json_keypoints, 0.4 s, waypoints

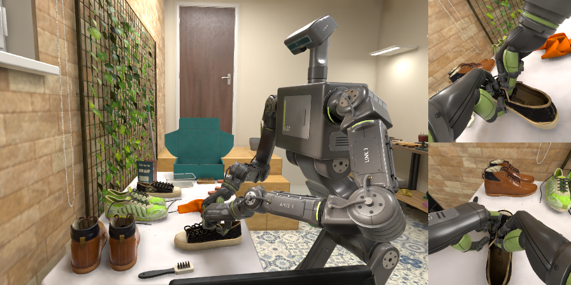R 391 -3 64, 12 57 -81, 95 -30 -8, 0, tips 14 39 125, 16 53 126, 6 44 65, -10 41 59, -22 41 53. L 401 16 60, 12 -34 -93, -72 62 -32, 8, tips 17 -31 107, 18 -64 108, 6 -44 73, -10 -41 64, -22 -39 58. Base. Camera 643 811 467, -29 -95 -13, -96 29 2
{"right": {"points": [377.4, -72.0, 161.7, 381.9, -0.2, 65.2, 400.9, -6.3, 63.6], "thumb": [13.9, 39.3, 124.7], "index": [16.4, 52.7, 125.9], "middle": [6.0, 44.0, 65.4], "ring": [-10.2, 41.1, 58.7], "little": [-21.6, 40.8, 53.0]}, "left": {"points": [386.3, 57.2, 171.8, 390.8, 24.8, 55.4, 411.1, 7.3, 64.5], "thumb": [17.4, -30.9, 106.7], "index": [17.6, -64.3, 108.0], "middle": [6.3, -44.2, 73.1], "ring": [-9.9, -40.6, 63.7], "little": [-21.8, -39.1, 57.6]}, "base": [0.0, 0.0, 0.000]}

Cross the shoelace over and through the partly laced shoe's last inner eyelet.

{"right": {"points": [377.3, -72.0, 161.7, 381.9, -0.2, 65.1, 400.9, -6.3, 63.6], "thumb": [15.3, 47.4, 122.4], "index": [17.6, 43.5, 122.9], "middle": [5.9, 44.0, 65.3], "ring": [-10.5, 41.2, 58.5], "little": [-20.7, 40.0, 53.7]}, "left": {"points": [397.9, 66.6, 196.9, 398.0, 37.6, 79.7, 417.0, 20.3, 87.0], "thumb": [17.5, -31.1, 106.9], "index": [17.6, -62.2, 108.0], "middle": [6.3, -43.2, 74.1], "ring": [-9.9, -40.6, 65.7], "little": [-21.6, -39.1, 58.9]}, "base": [-0.2, -0.1, 0.000]}
